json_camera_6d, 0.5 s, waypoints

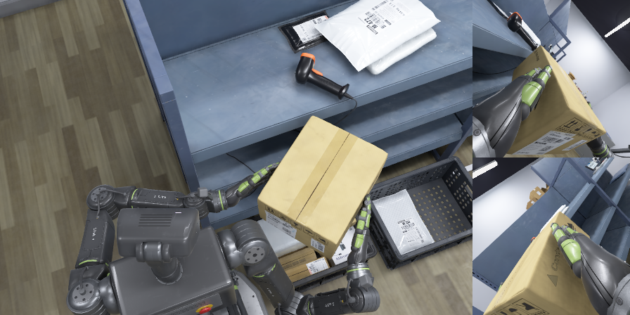R 271 163 1319, -68 -65 34, 73 -67 16, 29, tips 55 104 74, 27 143 97, 4 154 101, -17 145 98, -40 122 85. L 105 114 1361, 90 36 -24, -42 85 -32, 31, tips 56 -104 74, 27 -144 96, 4 -155 99, -18 -145 97, -40 -123 85. Camera 2211, -5 -46 -89
{"right": {"position": [0.271, 0.163, 1.319], "rotation": [-0.120, -0.360, -0.925, 0.728, -0.666, 0.165], "gripper": 0.029, "thumb": [0.055, 0.104, 0.074], "index": [0.027, 0.143, 0.097], "middle": [0.004, 0.154, 0.101], "ring": [-0.017, 0.145, 0.098], "little": [-0.040, 0.122, 0.085]}, "left": {"position": [0.105, 0.114, 1.361], "rotation": [-0.087, -0.390, -0.917, -0.424, 0.847, -0.320], "gripper": 0.031, "thumb": [0.056, -0.104, 0.074], "index": [0.027, -0.144, 0.096], "middle": [0.004, -0.155, 0.099], "ring": [-0.018, -0.145, 0.097], "little": [-0.040, -0.123, 0.085]}}

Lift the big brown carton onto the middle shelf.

{"right": {"position": [0.255, 0.179, 1.362], "rotation": [-0.151, -0.332, -0.931, 0.642, -0.750, 0.163], "gripper": 0.015, "thumb": [0.056, 0.104, 0.074], "index": [0.030, 0.136, 0.104], "middle": [0.012, 0.125, 0.124], "ring": [-0.014, 0.135, 0.107], "little": [-0.040, 0.122, 0.085]}, "left": {"position": [0.118, 0.152, 1.389], "rotation": [-0.120, -0.349, -0.929, -0.531, 0.813, -0.237], "gripper": 0.015, "thumb": [0.056, -0.104, 0.074], "index": [0.029, -0.139, 0.101], "middle": [0.017, -0.123, 0.123], "ring": [-0.017, -0.143, 0.099], "little": [-0.040, -0.123, 0.085]}}
